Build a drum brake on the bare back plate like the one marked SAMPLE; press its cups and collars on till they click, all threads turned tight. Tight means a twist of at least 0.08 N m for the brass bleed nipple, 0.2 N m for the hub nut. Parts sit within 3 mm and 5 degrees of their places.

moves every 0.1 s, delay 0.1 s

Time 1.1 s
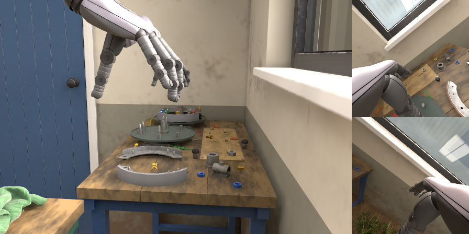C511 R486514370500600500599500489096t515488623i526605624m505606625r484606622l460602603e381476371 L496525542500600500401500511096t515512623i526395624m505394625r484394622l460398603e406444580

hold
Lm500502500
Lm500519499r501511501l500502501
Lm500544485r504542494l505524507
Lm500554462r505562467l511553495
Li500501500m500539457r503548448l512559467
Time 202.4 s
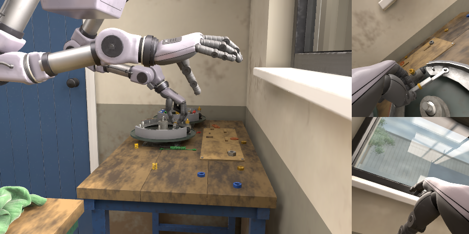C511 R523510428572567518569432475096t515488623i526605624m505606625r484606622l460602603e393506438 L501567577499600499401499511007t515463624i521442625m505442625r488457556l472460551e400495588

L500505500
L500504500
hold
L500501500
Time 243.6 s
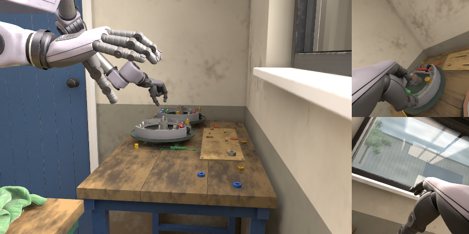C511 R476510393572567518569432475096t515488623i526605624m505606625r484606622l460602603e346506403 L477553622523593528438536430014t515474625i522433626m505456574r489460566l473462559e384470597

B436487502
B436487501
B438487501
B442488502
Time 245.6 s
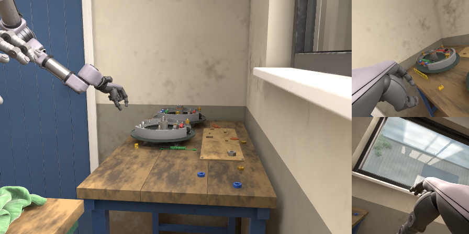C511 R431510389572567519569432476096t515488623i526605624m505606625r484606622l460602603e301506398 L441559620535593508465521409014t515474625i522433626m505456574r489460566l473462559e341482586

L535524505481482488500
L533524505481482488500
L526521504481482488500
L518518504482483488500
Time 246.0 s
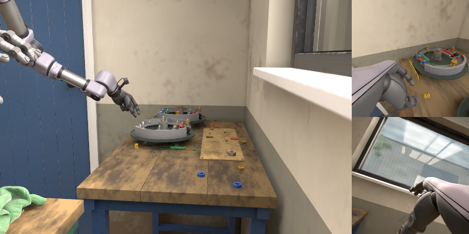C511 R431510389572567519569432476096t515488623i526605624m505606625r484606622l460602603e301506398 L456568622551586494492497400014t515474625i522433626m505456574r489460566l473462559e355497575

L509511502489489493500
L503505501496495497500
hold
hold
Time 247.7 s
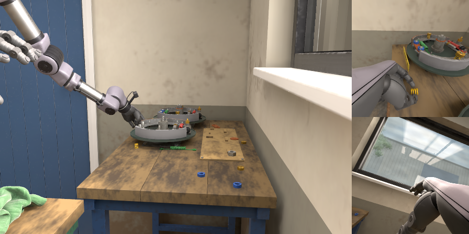C511 R431510389572567519569432476096t515488623i526605624m505606625r484606622l460602603e301506398 L466586623558580485496485401005t515468624i522439625m505456574r489460566l473462559e380505561

Lt500497500
Lt500501500i500501500
Lt501496499i500505498m500500499r500500499l500500499
Lt501492497i499508496m500500497r500500497l500500497
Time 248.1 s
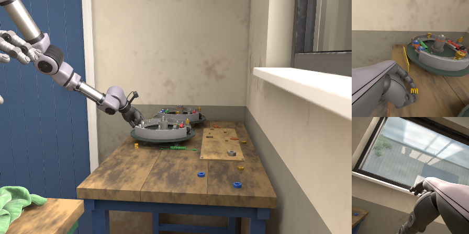C511 R431510389572567519569432476096t515488623i526605624m505606625r484606622l460602603e301506398 L466585623558580485496485401004t515467624i522441626m505456574r489460566l473462559e380505561

Li499508497
L499500499t501492498m500500497r500500497l500500498
L497492499503502502500m500500497r500500497l500500498
L496483499507505505500t501493498i500506498m500500497l500500498
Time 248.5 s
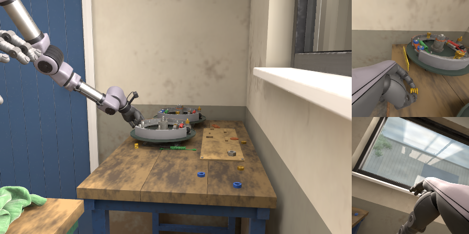C511 R431510389572567519569432476096t515488623i526605624m505606625r484606622l460602603e301506398 L465585622558580485496485401002t515466624i521442625m505456570r489460562l473462556e378505561

L500481496513511509500t501494499m500500497r500500497l500500498
L507483492518515512500t502495499i500505499m500500497l500499498
L512484487520517514500t502497499i500503499r500499499
L515483484521517515500m500499500l500499500
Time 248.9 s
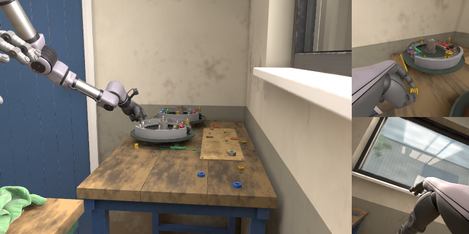C511 R431510389572567519569432476096t515488623i526605624m505606625r484606622l460602603e301506398 L466578620544590494480504402002t515466624i521442626m505456566r489460559l473462554e373505563

L517482483521517515500t501496499m500500501r500499501
L519482481521516514500m500500502l500500501
L520482479521517514500
L521482477521517514500
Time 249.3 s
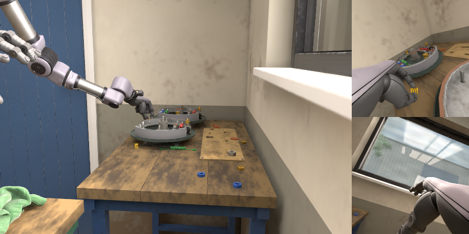C511 R431510389572567519569432476096t515488623i526605624m505606625r484606622l460602603e301506398 L471572615527596512458523412003t515466624i521441625m505456567r488458560l473461554e375507560

L522483477521517515500
L522483477521517515500
L521485477521517515500
L519487479520516514500
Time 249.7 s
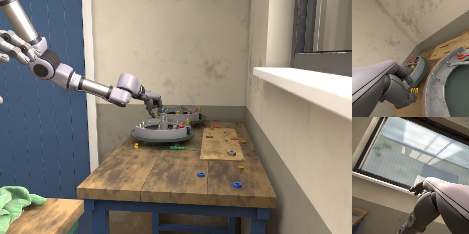C511 R431510389572567519569432476096t515488623i526605624m505606625r484606622l460602603e301506398 L481564605511591539430535438003t515466624i521441625m505456568r488458560l473461554e381509551

L518489480521517514500
L517491481521517514500
L514494483521517515500
L511497486521517515500t500495499i499505499
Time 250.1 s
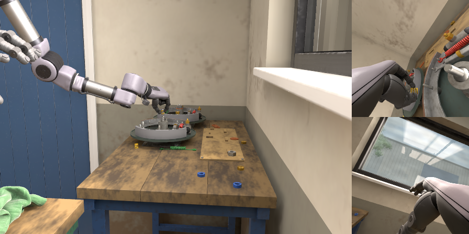C511 R431510389572567519569432476096t515488623i526605624m505606625r484606622l460602603e301506398 L487559598506578563411533468003t515466624i521441625m505456568r488458560l473461554e386511545

L507504490518515513500m500500499
L505509493515513511500t501494498i500506498r500500499l500500499
L503508497509508506500t502496499i500504499
hold
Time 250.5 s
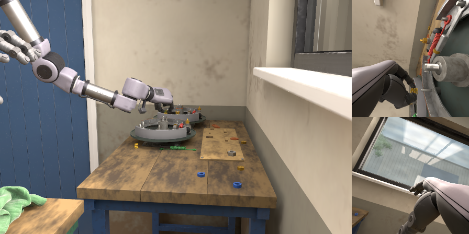C511 R431510389572567519569432476096t515488623i526605624m505606625r484606622l460602603e301506398 L491560594508561579402521493002t514466624i521442626m505456567r488458559l473461554e387511543

Lt501496499m500500501r500500501l500500501
L499500500500500500500
hold
L499502500500500498500
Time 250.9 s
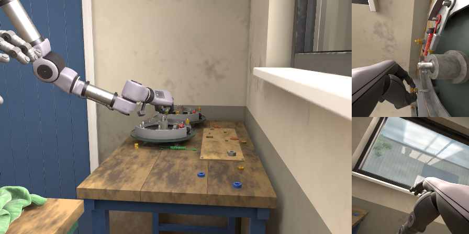C511 R431510389572567519569432476096t515488623i526605624m505606625r484606622l460602603e301506398 L491560595508560580402521495002t515466624i521441626m505456568r488458560l473461554e387511543

L499504500501500497500
L498506501
L499506500500500499500
L500506500
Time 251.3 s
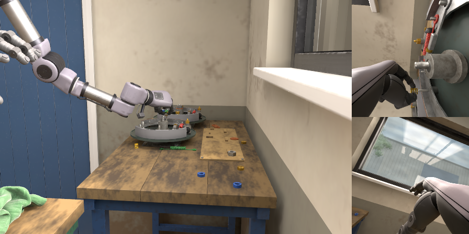C511 R431510389572567519569432476096t515488623i526605624m505606625r484606622l460602603e301506398 L490562595510559580403523495002t515466624i521441626m505456568r488458560l473461554e387511543

L500506500
L500506500
L500506500
L500506500
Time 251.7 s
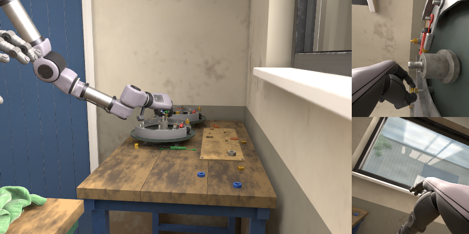C511 R431510389572567519569432476096t515488623i526605624m505606625r484606622l460602603e301506398 L490564595510559580403524495002t515466624i521441626m505456568r488458560l473461554e388510543

L500506500
L500506500
L500506500
L500506500
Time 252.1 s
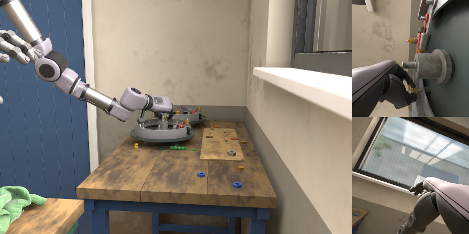C511 R431510389572567519569432476096t515488623i526605624m505606625r484606622l460602603e301506398 L490567595510559580403524495002t515466624i521441626m505456568r488458560l473461554e390510543

L500506500
hold
hold
hold
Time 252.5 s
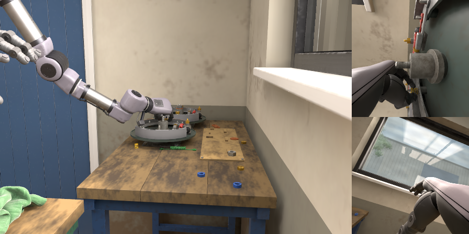C511 R431510389572567519569432476096t515488623i526605624m505606625r484606622l460602603e301506398 L490569595510559580403524495002t515466624i521441626m505456568r488458560l473461554e390510543

L500500500
Lt501497500i500503499
Lt500499500i500501500
Lt500501500i500499500
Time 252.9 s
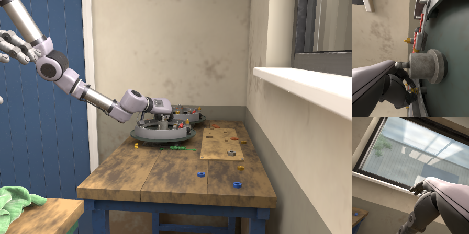C511 R431510389572567519569432476096t515488623i526605624m505606625r484606622l460602603e301506398 L490569595510559580403524495003t515466624i521441626m505456568r488458560l473461554e390510543

hold
Lt500501500i500499500
Lt500501500i500499500
Lt500503500i500497500
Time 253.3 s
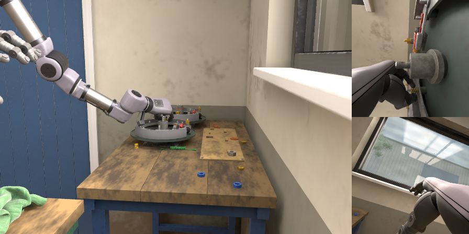C511 R431510389572567519569432476096t515488623i526605624m505606625r484606622l460602603e301506398 L490569595510559580403524495005t514468624i522440626m505456568r488458560l473461554e390510543

Lt500504500i500495500m500500502r500501502l500500501
Lm500500504r500501504l500501503
Li500498500m500500505r500501504l500501504
Lt501500500r500501503
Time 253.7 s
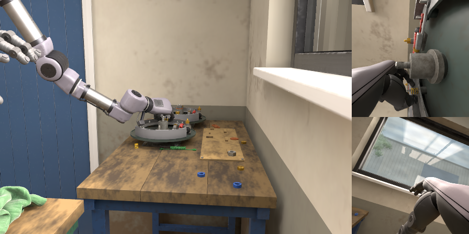C511 R431510389572567519569432476096t515488623i526605624m505606625r484606622l460602603e301506398 L490569595510559580403524495011t514471624i522435626m505456571r489459563l473462557e390510543

Lt501500500m500500502r500500502l500500502
L500498500
L500486500m500500501r500500501
L500476500
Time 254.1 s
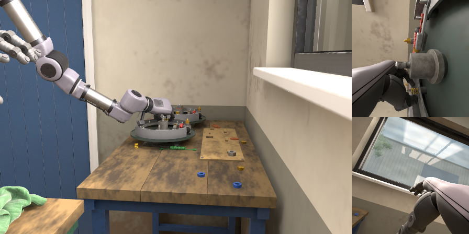C511 R431510389572567519569432476096t515488623i526605624m505606625r484606622l460602603e301506398 L490568595510559580403524495011t515471624i522435626m505456574r489460565l473462559e389510543

L500482500
L500492500
hold
hold
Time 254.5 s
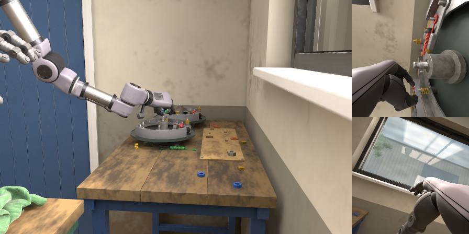C511 R431510389572567519569432476096t515488623i526605624m505606625r484606622l460602603e301506398 L490562595510559580403524495011t515471624i522435626m505456574r489460566l473462559e387511543

L497495496495491493500t500501500
L494490492489483485500
L491490487486478481500
L487492484486477481500
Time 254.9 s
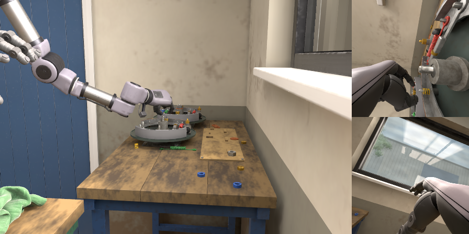C511 R431510389572567519569432476096t515488623i526605624m505606625r484606622l460602603e301506398 L488559592507566575409535477012t515472624i522435626m505456574r489460566l473462559e386512540

L484494479486477481500
L481496476486476481500
L477498473486476481500
L476499471486477482500
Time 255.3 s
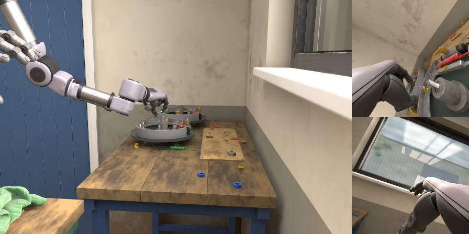C511 R431510389572567519569432476096t515488623i526605624m505606625r484606622l460602603e301506398 L481558583504579561435548442012t515472624i522435626m505456574r489460566l473462559e383515533

L474501469485477481500
L474503468486477481500
L473504467486476482500
L473505467485476482500
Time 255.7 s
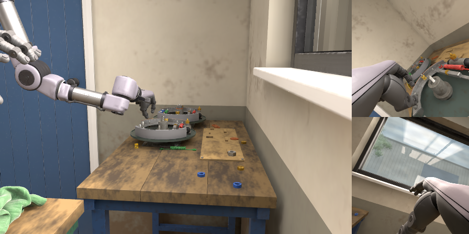C511 R431510389572567519569432476096t515488623i526605624m505606625r484606622l460602603e301506398 L471558570510588546472546416012t515472624i522435626m505456574r489460566l473462559e377518523

L475507468485476481500
L475509470486476481500
L478510473486477482500
L480512475485477481500
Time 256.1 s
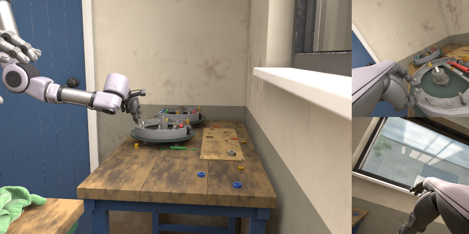C511 R431510389572567519569432476096t515488623i526605624m505606625r484606622l460602603e301506398 L461562556522592531513529405012t515472624i522435626m505456574r489460566l473462559e372519514

L483514479486477481500
L486515483486477482500
L491517488486478483500
L495518493488481484500
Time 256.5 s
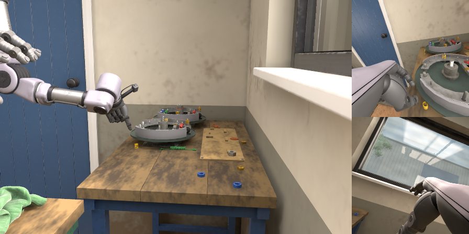C511 R431510389572567519569432476096t515488623i526605624m505606625r484606622l460602603e301506398 L455567548538590522548502412012t515472624i522435626m505456574r489460566l473462559e368519510

L498513496492488490500
hold
hold
L500500500500500500500
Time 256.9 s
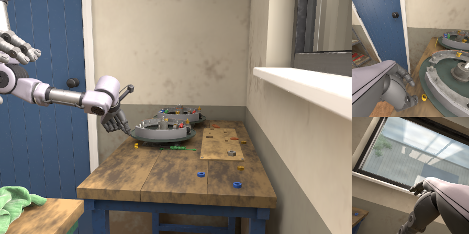C511 R431510389572567519569432476096t515488623i526605624m505606625r484606622l460602603e301506398 L454572546546587520559487421012t515472624i522435626m505456574r489460566l473462559e367519510

L500500500
hold
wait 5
L512518504
L522535507
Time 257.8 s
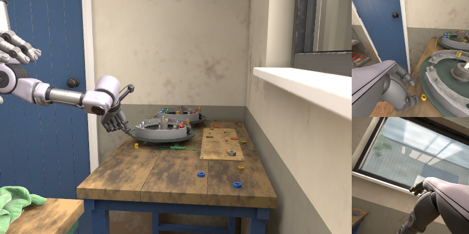C511 R431510389572567519569432476096t515488623i526605624m505606625r484606622l460602603e301506398 L454572546546587520559487421012t515472624i522435626m505456574r489460566l473462559e367519510

L522535508
L513522506
L504512503
L501504501
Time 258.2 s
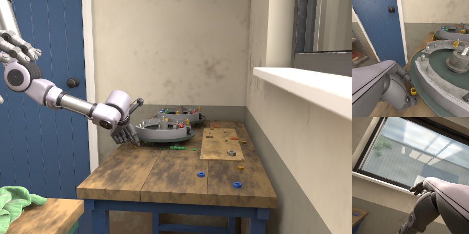C511 R431510389572567519569432476096t515488623i526605624m505606625r484606622l460602603e301506398 L462585549545587520560487421012t515472624i522435626m505456574r489460566l473462559e378518513

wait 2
Lt500498500i500504499
Lt500495500i499507499
hold
Lt500495500i500504500
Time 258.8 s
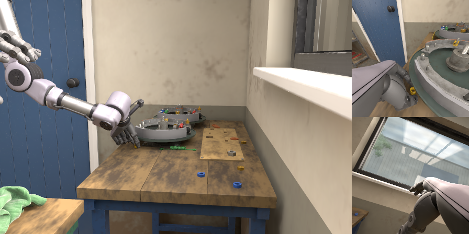C511 R431510389572567519569432476096t515488623i526605624m505606625r484606622l460602603e301506398 L462585549546587520559487421006t515469624i522440625m505456574r489460566l473462559e378518513

Lt500496500i500504500
Lt500498499i500502499
Lt501494498i500506498m500500498r500500498l500500498
Lt501492497i499507497m500500497r500500497
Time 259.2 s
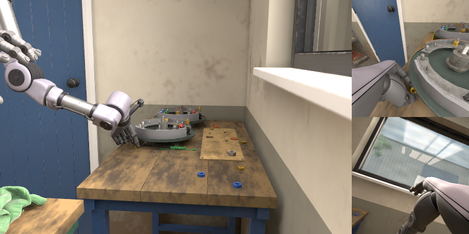C511 R431510389572567519569432476096t515488623i526605624m505606625r484606622l460602603e301506398 L462585549546587520559487421003t515467625i521442626m505456574r489460566l473462559e378518513

L499498499t501492498i499508497m500500497r500500497l500500497
L492490494500501500500m500500497r500500497
L485482489500504500500m500500497r500500497l500500498
L485478490500514500500m500500497r500500497l500500498
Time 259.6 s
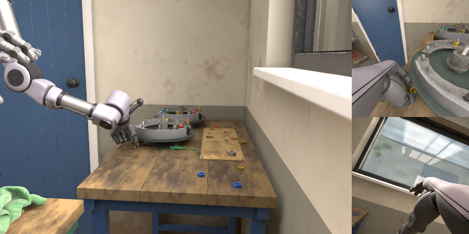C511 R431510389572567519569432476096t515488623i526605624m505606625r484606622l460602603e301506398 L460582547546587519558487420002t514466624i521443625m505456570r489460562l473462556e373519511

L492476495500524500500
L498476499500530500500t502492498m500500497r500499497l500499498
L503478500500531499500
L507479501500532499500m500500497r500499498l500499498
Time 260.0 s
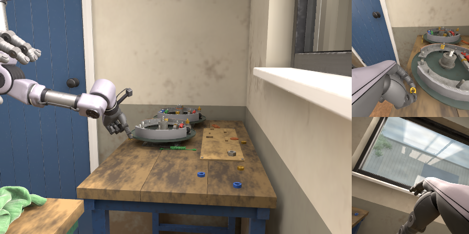C511 R431510389572567519569432476096t515488623i526605624m505606625r484606622l460602603e301506398 L457572544549587503528487405002t514466624i521443625m505456566r488459558l473462554e358520514

L511480503500532500500
L514482504500532500500m500499498r500499499l500499498
L516483504500532500500
L517485505500531500500
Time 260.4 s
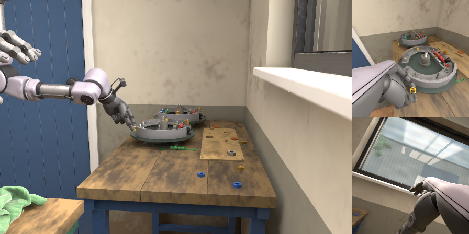C511 R431510389572567519569432476096t515488623i526605624m505606625r484606622l460602603e301506398 L462564545546587480483487402002t515466624i521443625m505455564r488458557l472460551e354519526

L519487505500531499500
L521488506500532499500
L522489506500532500500
L523490506500532500500
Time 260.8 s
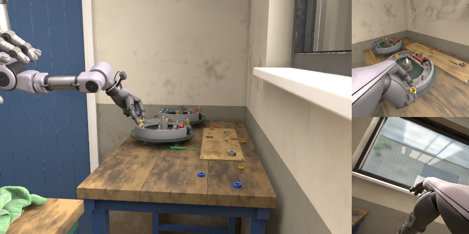C511 R431510389572567519569432476096t515488623i526605624m505606625r484606622l460602603e301506398 L469559546533587463442487419003t515466624i521443625m505455563r488458556l472460551e358516542

L523493506500531500500
L522495506500531500500
L521496506500532500500
L520497506500532501500
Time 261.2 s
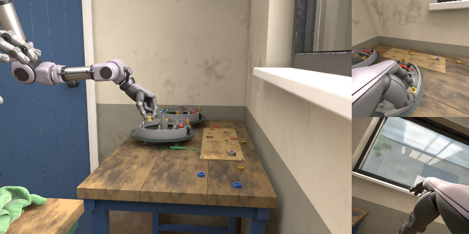C511 R431510389572567519569432476096t515488623i526605624m505606625r484606622l460602603e301506398 L478557548514587452413487452003t515466624i521443625m505455563r488458556l472460551e369510555

L519499505500531501500
L517502503500532500500
L514504503500531500500
L510508502500528500500
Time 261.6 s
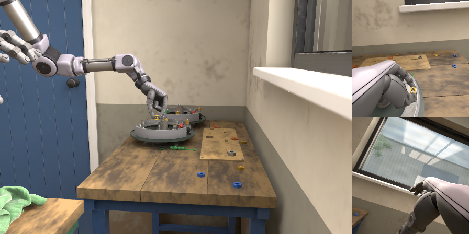C511 R431510389572567519569432476096t515488623i526605624m505606625r484606622l460602603e301506398 L484557549491587451401487495003t515466624i521443625m505455563r488458556l472460551e387504559

L508510500500524500500
L503508499500514500500
L501504499500506500500
L499501501
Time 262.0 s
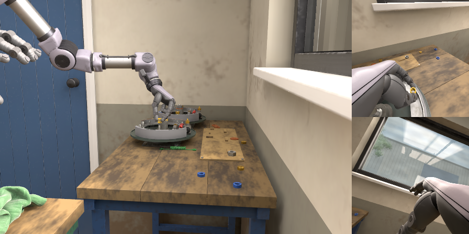C511 R431510389572567519569432476096t515488623i526605624m505606625r484606622l460602603e301506398 L487560550478586455404487523003t515466624i521443625m505455563r488458556l472460551e398500556

hold
L500500500
L499502500
L499504499501500501500
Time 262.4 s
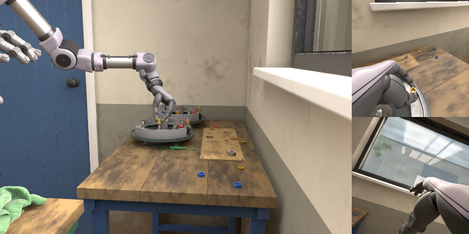C511 R431510389572567519569432476096t515488623i526605624m505606625r484606622l460602603e301506398 L486560550477587455404487523003t515466624i521443625m505455563r488458556l472460551e398500556

L499506499
L499506499501500500500
L499505500501500500500
L500505500
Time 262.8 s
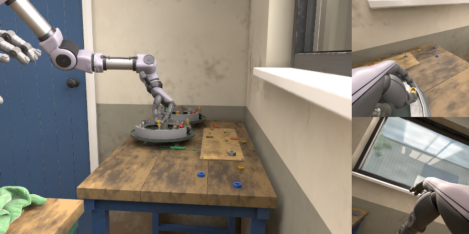C511 R431510389572567519569432476096t515488623i526605624m505606625r484606622l460602603e301506398 L486562550477587456404486523003t515466624i521443625m505455563r488458556l472460551e398500555

L501505500
L500506500
L500506500
L500506500
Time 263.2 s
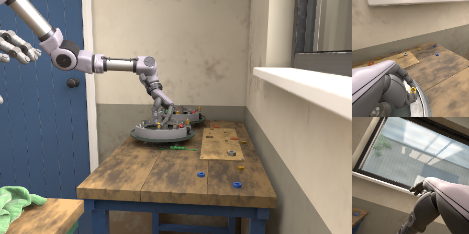C511 R431510389572567519569432476096t515488623i526605624m505606625r484606622l460602603e301506398 L486565550477587457404486523003t515466624i521443625m505455563r488458556l472460551e399500554

L501505500
L500505500
L500505500
L500506500
